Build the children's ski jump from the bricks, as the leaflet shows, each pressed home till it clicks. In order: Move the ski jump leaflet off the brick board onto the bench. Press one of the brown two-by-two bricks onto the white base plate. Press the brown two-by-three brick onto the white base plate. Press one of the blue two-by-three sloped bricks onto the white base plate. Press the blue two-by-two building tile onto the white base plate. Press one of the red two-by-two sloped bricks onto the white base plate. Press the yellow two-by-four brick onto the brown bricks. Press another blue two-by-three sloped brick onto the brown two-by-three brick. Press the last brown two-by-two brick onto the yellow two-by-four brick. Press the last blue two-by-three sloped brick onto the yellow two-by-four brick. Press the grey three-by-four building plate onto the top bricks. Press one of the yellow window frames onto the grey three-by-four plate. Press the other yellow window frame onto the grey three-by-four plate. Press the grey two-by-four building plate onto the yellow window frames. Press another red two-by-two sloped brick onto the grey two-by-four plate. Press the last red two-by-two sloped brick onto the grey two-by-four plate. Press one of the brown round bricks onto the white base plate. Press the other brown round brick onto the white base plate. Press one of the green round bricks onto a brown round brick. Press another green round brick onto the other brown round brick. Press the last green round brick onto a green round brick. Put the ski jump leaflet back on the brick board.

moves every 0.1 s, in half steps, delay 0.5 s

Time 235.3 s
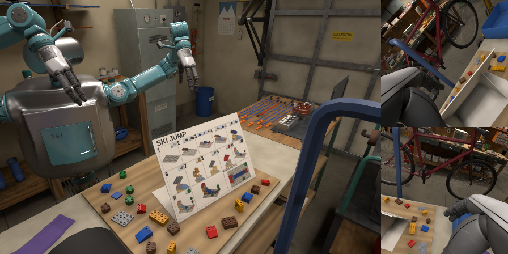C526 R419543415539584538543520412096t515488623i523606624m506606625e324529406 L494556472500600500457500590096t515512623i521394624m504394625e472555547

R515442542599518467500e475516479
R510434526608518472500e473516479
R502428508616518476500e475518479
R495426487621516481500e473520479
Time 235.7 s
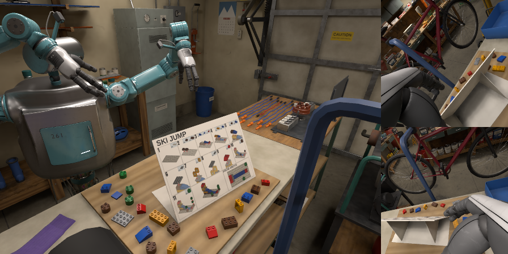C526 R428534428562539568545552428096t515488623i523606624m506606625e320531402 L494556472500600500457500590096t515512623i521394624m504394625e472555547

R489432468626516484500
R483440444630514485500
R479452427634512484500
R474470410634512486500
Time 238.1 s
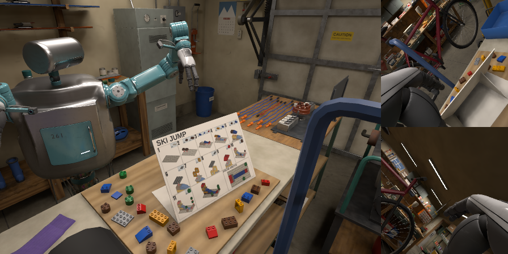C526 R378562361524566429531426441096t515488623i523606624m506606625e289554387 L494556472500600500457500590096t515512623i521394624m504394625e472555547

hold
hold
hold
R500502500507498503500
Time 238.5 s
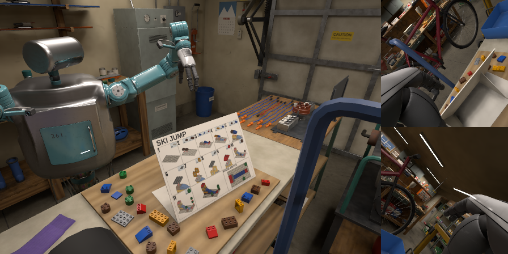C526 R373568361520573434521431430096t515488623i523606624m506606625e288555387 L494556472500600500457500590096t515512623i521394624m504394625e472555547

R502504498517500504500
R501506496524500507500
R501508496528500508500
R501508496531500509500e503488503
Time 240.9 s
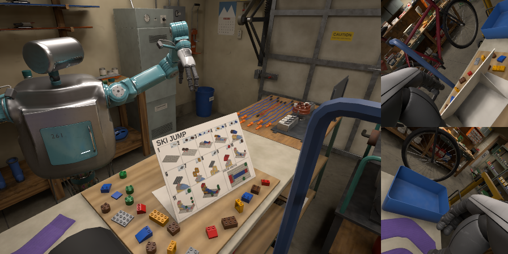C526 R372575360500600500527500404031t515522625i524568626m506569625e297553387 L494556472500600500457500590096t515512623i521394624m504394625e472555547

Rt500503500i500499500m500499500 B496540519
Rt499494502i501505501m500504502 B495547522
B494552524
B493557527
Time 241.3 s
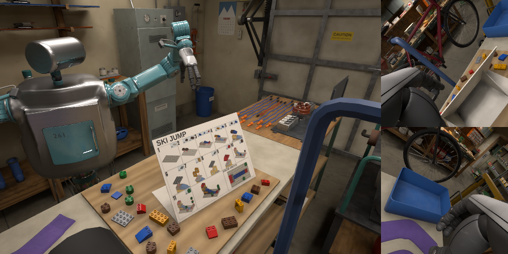C526 R379576363500600500529500404021t516528623i523564624m506565624e303553389 L499556478500600500455500589096t515512623i521394624m504394625e476555552

B493562529
Rt500499500 B493565530
B493567531
B493567532
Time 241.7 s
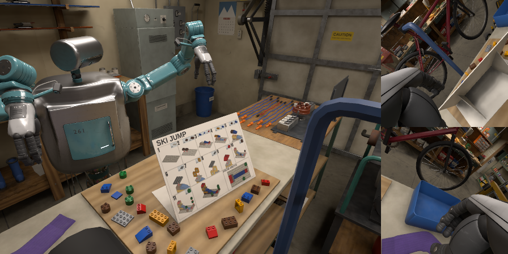C526 R405575377500600500535500406023t515528624i524566625m506567625e328553397 L518556499500600500449500586096t515512623i521394624m504394625e489555571

B493566531
B492564530
B493561529
B494557527
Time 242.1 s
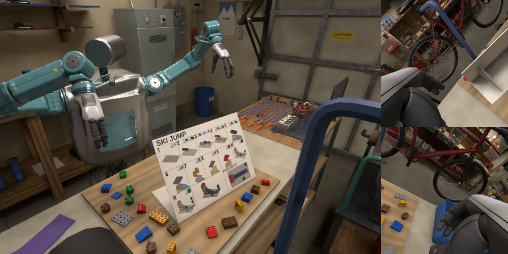C526 R441575399500600500544500410025t515527624i524567625m506567625e362553411 L542556530500600500441500581096t515512623i521394624m504394625e506555600

B495551524
B495545520
B496538517
B497529514
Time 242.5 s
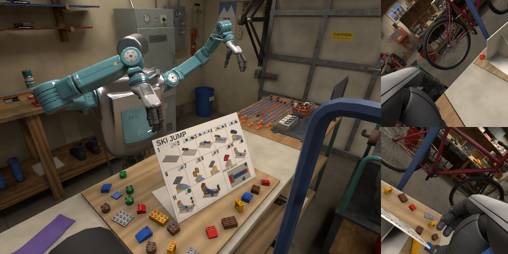C526 R475575424500600500552500415025t515527624i524567625m506567625e395553429 L562556565500600499434501575096t515512623i521394624m504394625e520555630

B498521510
B499512506
hold
hold
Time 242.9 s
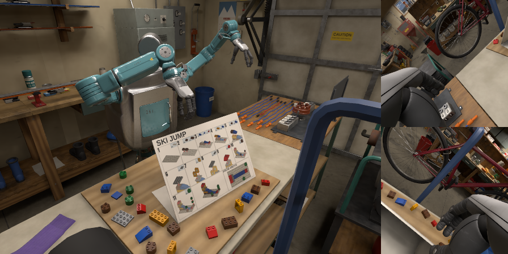C526 R497575444500600500558500418025t515527624i524567625m506567625e417553443 L575556590500600499429501571096t515512623i521394624m504394625e529555653

R496500499493500495500 B500500500
R499498504484500488500
R499498508476500483500
R497498506473500480500
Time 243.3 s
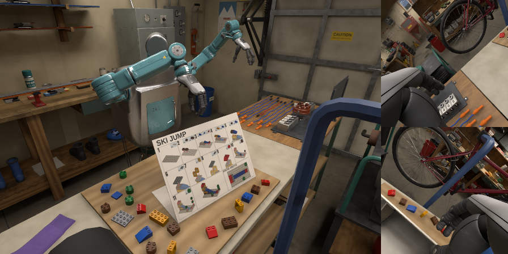C526 R504575450500600500559500420025t515527624i524567625m506567625e423553448 L578556598500600499428501569096t515512623i521394624m504394625e531555659

R495500503471500478500
R497500506471500478500
R497502508471500478500
R497504506471500478500
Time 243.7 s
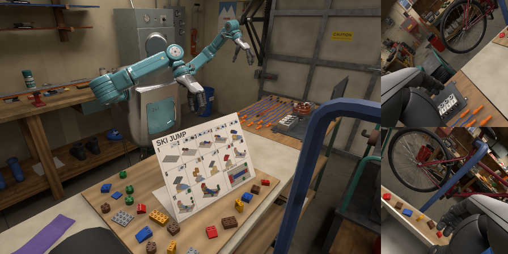C526 R503575450508599489559487420026t515527624i524567625m506567625e421554447 L578556598500600500428500569096t515512623i521394624m504394625e531555659

R497506504471500478500e488504496
R497508504471500480500
R497510504474500482500
R499516504480500485500
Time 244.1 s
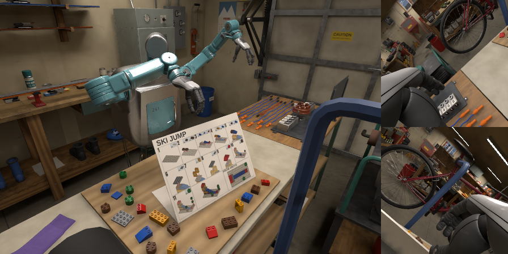C526 R503575450524592468555461426026t515527624i524567625m506567625e417556445 L578556598500600500428500569096t515512623i521394624m504394625e531555659

R500522502485500490500
R500526502493500495500
R500518500
R500508500
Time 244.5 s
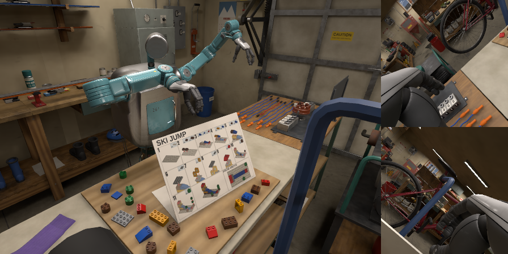C526 R503576451537579451547438437026t515527624i524567625m506567625e416557444 L578556598500600500428500569096t515512623i521394624m504394625e531555659

R500502500500500500500
hold
hold
R506518489
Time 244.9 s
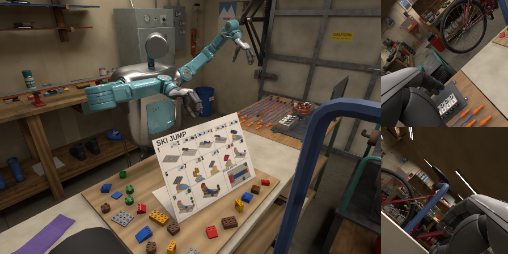C526 R503580451541573445544432441026t515527624i524567625m506567625e417561444 L578556598500600500428500569096t515512623i521394624m504394625e531555659

R513534480t500503500i500498500m500497500
R517544476t500505500i500496500m500495500
R515544478500502500500i500496500m500495500
R512536484t500504500i500495500m500495500e506514499
R510528487t500504500i500495500m500495500
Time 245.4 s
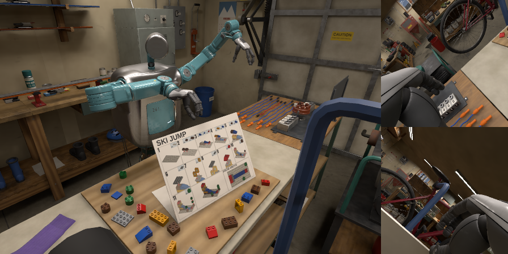C526 R503580450541573445544432441026t515527624i524567625m506567625e417562443 L578556598500600500428500569096t515512623i521394624m504394625e531555659

R505514493t500504500i500495500m500495500
Rt500504500i500495500m500495500
Rt500504500i500495500m500495500
Rt500504500i500495500m500494500
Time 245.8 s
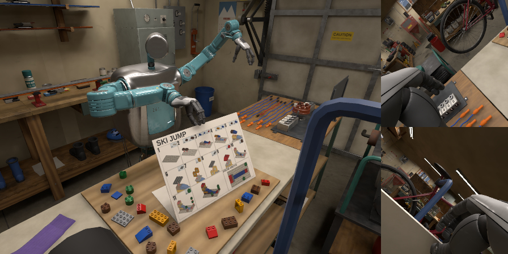C526 R507590445540573445543432441016t515531624i524563625m506562626e418567443 L578556597500600500428500569096t515512623i521394624m504394625e531555659

R500500500t500504500i500495500m500495500
Rt500503499i499499499m500499499
Rt502516494i498494497m500494496
Rt503528486i497488494m499487492
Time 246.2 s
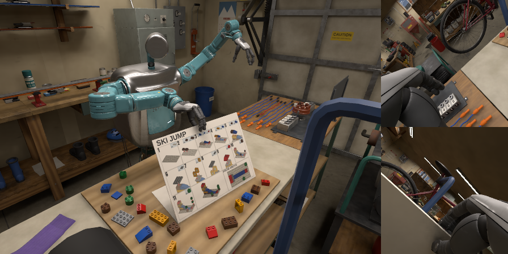C526 R508592444540573445543432441006t515535624i524557625m506556626e418567442 L578556597500600500428500569096t515512623i521394624m504394625e531555659

Rt504534482i496484493m498484490
Rt504532483
Ri498483492m496483489
Rt505532483m497483490
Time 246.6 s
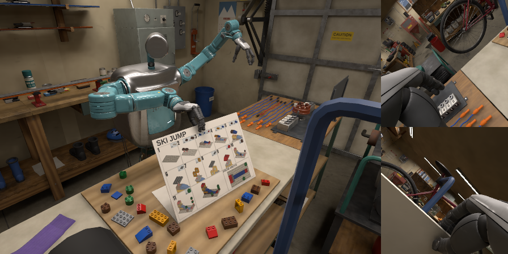C526 R508592444540573445543432441001t515537625i524553625m506553626e418567442 L578556598500600500428500569096t515512623i521394624m504394625e531555659

hold
R500498500
hold
R500498500
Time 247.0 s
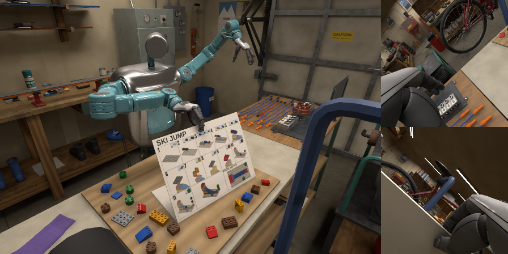C526 R508592444540573445543432441000t514540623i518552624m507552624e418568442 L578556598500600500428500569096t515512623i521394624m504394625e531555659

Rt505532483i502483492
R500498500
hold
R500492500t503532483i499485492
R500482500
R502468498
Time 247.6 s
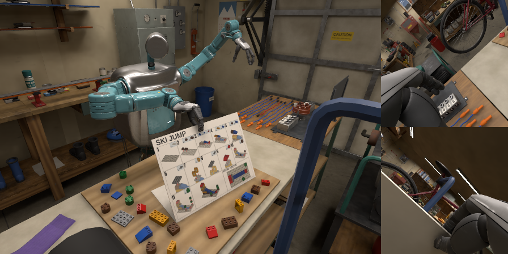C526 R508592444540573445543432441000t514540623i518552625m506552625e418567442 L578556597500600500428500569096t515512623i521394624m504394625e531555659

R503460496
R503452496
R503446496e495472503
R506442501498496498500e493466507
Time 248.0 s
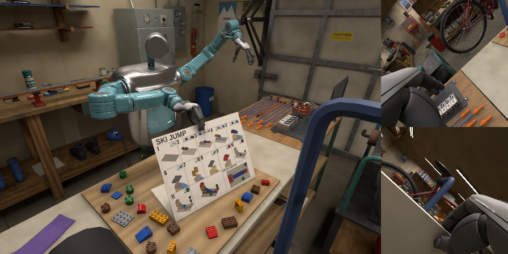C526 R508590444540573445543432441000t515540623i521552625m507552625e418567443 L578556597500600500428500569096t515512623i521394624m504394625e531555659

R513438510498490498500e497472508
R519446523500482500500e497480506
R527462536500476500500e501486504
R530476545498470500500e500494502
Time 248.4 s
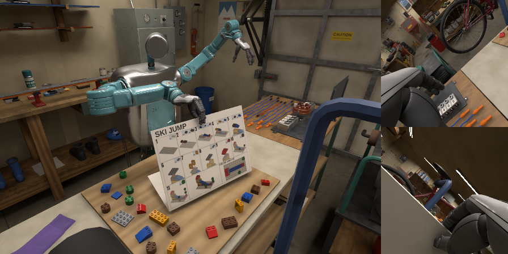C526 R509579443540573445543432441000t515541623i521553625m507552625e417562443 L578556597500600500428500569096t515512623i521394624m504394625e531555659

R531490549498468498500
R531498549500468498500t502531484m498482489
R531498551500468500500e504500501
R531498551500466500500e504502501
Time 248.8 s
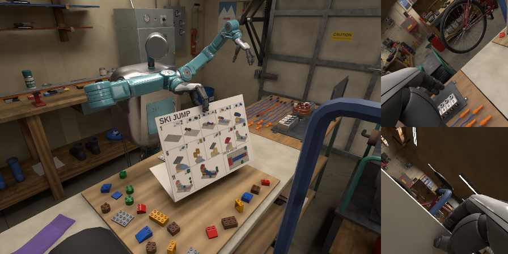C526 R513570448546573450550432446000t515541623i521553625m507552625e417558444 L578556597500600500428500569096t515512623i521394624m504394625e531555659

R531498551500466498500e506504501
R531500549500468500500
R533498549500468500500
R533498549500468498500
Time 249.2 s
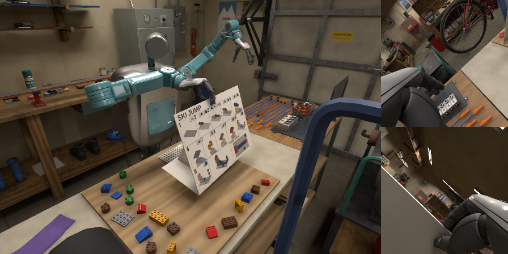C526 R520569459556573462561432459000t515541623i521553625m506552625e418558444 L578556597500600500428500569096t515512623i521394624m504394625e531555659

R531498551500466498500
R531500549500466500500t501530484e516500504
R533498549500468500500e518498504
R533498549500468498500e521498507
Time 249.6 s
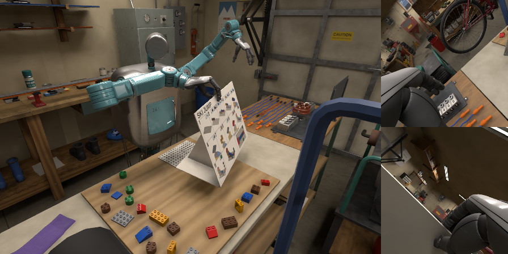C526 R528569471564573478570432477000t515541623i521553625m506552625e420559445 L578556597500600500428500569096t515512623i521394624m504394625e531555659

R533500549500468498500
R533498549500468498500
R533496549500468500500
R535498549500466500500
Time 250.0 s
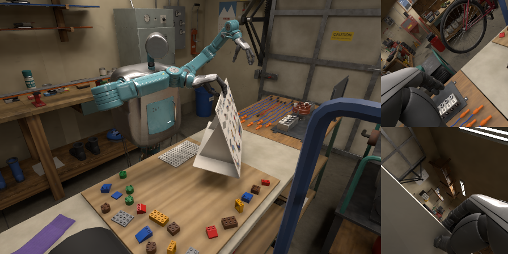C526 R535569481567573492573432492000t515541623i521553625m506552625e424560446 L578556597500600500428500569096t515512623i521394624m504394625e531555659

R535498551500466500500
R535500551502468500500
R535500553502468498500
R535498549500468498500e539392584
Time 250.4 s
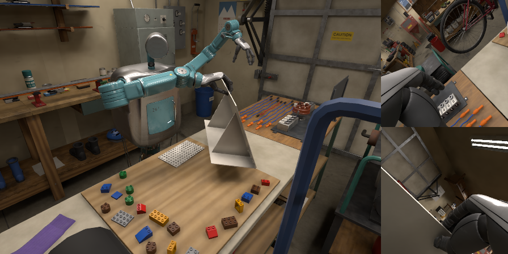C526 R542569492567573508573432510000t515541623i521553625m506552625e430558448 L578556597500600500428500569096t515512623i521394624m504394625e531555659

R536494545500468498500e546398601
R534494547500468498500e552446586
R533500549502468500500t500530484m498482488e561498557
R533506549502468500500e561528537
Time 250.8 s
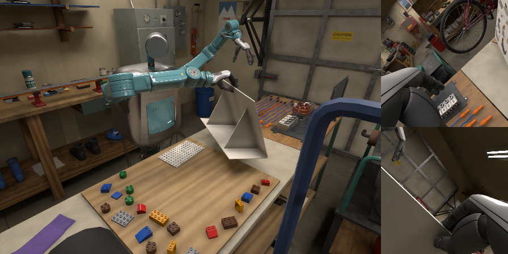C526 R549570504563574525569432527000t515541623i521553625m506552625e437549455 L578556597500600500428500569096t515512623i521394624m504394625e531555659

R534520547500470500500e563548527
R529536540500474500500e555562514
R518554527500484500500e541566496
R509562511502492498500e525564481
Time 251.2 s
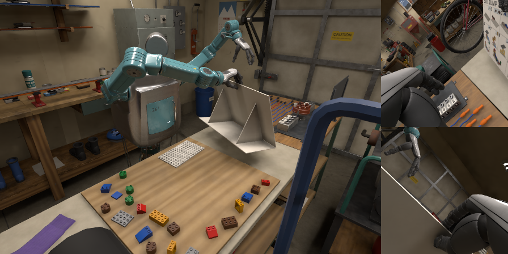C526 R558569516555573541559432544000t515541623i521553625m506552625e448536473 L578556597500600500428500569096t515512623i521394624m504394625e531555659

R500560500m498481488e508552475
R495554493e500546472
R491546491e494538471
R488536488e493526477
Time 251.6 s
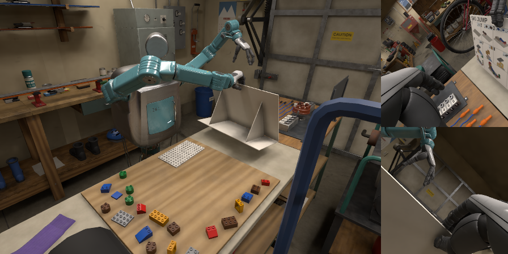C526 R562577523547574548552433553000t515541623i521553625m507552625e460547477 L578556598500600500428500569096t515512623i521394624m504394625e531555659

R486528486e491516481
R488522488e492512485
R489518490e494510487
R495514495e497510492
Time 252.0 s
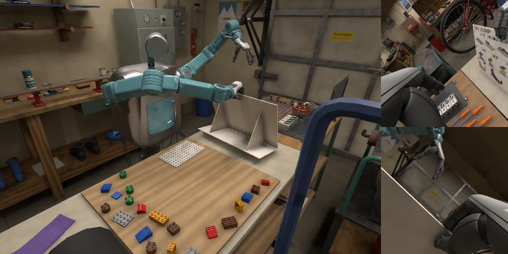C526 R562589523547573549551432553000t514541623i521553625m505552625e461557471 L578556598500600500428500569096t515512623i521394624m504394625e531555659

R498508498t500529485m499482489
hold
hold
Rm498481488
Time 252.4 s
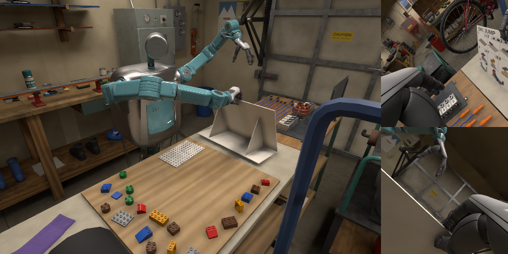C526 R559594520548573549550431552000t514541623i521553625m505552625e459560468 L578556597500600500428500569096t515512623i521394624m504394625e531555659

R502502502t499523489i499487494m499486491
Rt499508497i500496498m499495497
Rt500499500i500501500m500501500
Rt500499500i500501500m501501500
Rt500499500i500502500m501502500
Rt500498500i500502500m500502500
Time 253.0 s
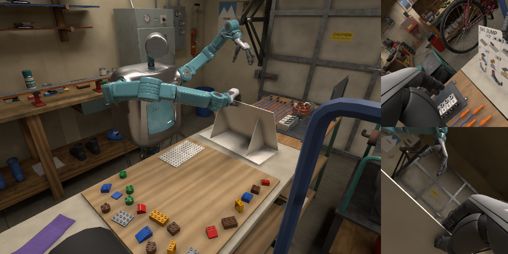C526 R559594520548573549551431552000t514541623i521553625m506552625e458561467 L578556597500600500428500569096t515512623i521394624m504394625e531555659

Rt500495500i500506500m500507500
Rt501489500i501509500m500511500
Rt501489500i502508500
Rt501490500
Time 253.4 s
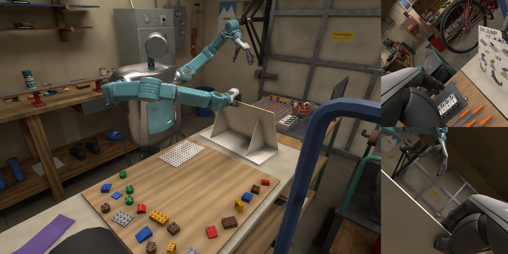C526 R559595520547573549551432552001t514538623i521555625m506554625e458561467 L578556597500600500428500569096t515512623i521394624m504394625e531555659

R500498500
R497492495t500501501i501501501
R493484491t500504501
R488472488
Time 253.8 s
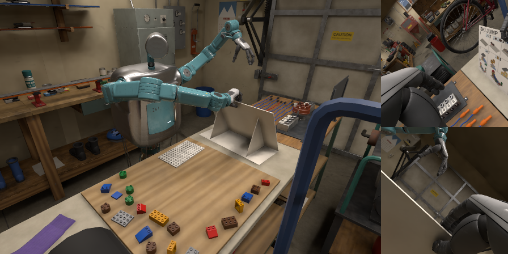C526 R559595520547573549551432552017t515530624i522562625m506562625e458561467 L578556598500600500428500569096t515512623i521394624m504394625e531555659

R486464486
R484462484
R486464484
R491476491
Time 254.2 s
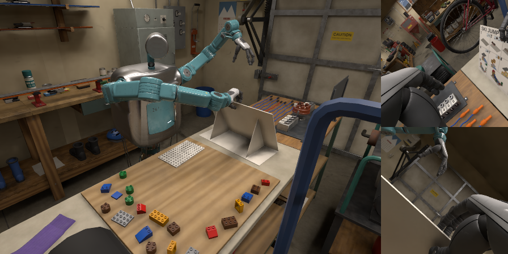C526 R559594519547573549551431552026t515525624i523565625m506565625e458560467 L578556598500600500428500569096t515512623i521394624m504394625e531555659

hold
hold
hold
hold
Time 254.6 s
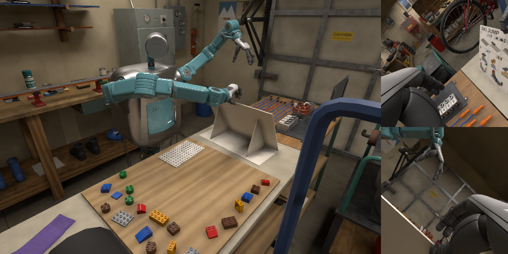C526 R556586516548573549551431552023t515528625i524565626m506565625e454554465 L578556598500600500428500569096t515512623i521394624m504394625e531555659

hold
R500502502
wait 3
E493500
E473501
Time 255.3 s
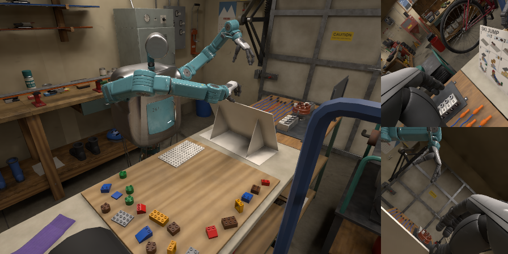C526 R555584515547573549551431552022t515528625i524565626m506566625e453553465 L578556598500600500428500569096t515512623i521394624m504394625e531555659

E442502
E409503
E382503
E364503
E357504
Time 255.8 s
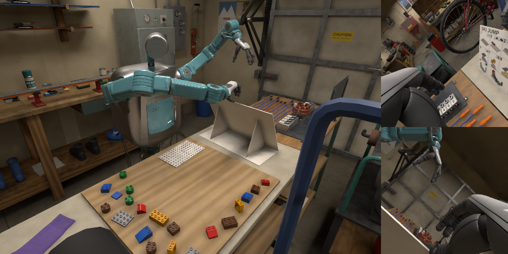C526 R555584516547573549551431552022t515528625i524565626m506566625e453554465 L578556598500600500428500569096t515512623i521394624m504394625e531555659

E362504
E378503
E405503
E439502
